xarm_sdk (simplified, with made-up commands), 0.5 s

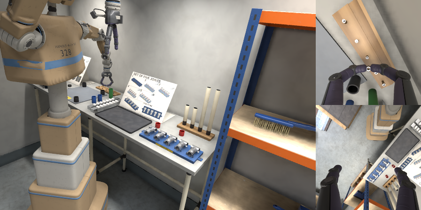R 363 -187 541, 0 0 -100, 0 100 0, 126, tips 0 -74 146, 0 74 147. L 73 711 54, 0 1 -100, 90 44 0, 5, tips 0 12 130, 0 -10 130. Base. Camera 597 -1042 670, -1 92 -39, 99 6 10
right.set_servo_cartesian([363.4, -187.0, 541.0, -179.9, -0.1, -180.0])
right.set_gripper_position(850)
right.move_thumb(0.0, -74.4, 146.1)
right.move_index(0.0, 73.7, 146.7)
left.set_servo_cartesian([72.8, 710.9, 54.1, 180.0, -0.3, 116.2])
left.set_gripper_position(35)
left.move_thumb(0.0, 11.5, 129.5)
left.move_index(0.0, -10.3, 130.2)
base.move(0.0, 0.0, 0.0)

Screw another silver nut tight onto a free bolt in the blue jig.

right.set_servo_cartesian([363.0, -187.4, 541.1, -180.0, -0.1, -180.0])
left.set_servo_cartesian([130.6, 627.5, 108.1, 180.3, -0.4, 138.7])
left.set_gripper_position(0)
left.move_thumb(0.0, 7.4, 127.5)
left.move_index(0.0, -2.5, 126.2)
base.move(-0.1, 0.0, 0.0)
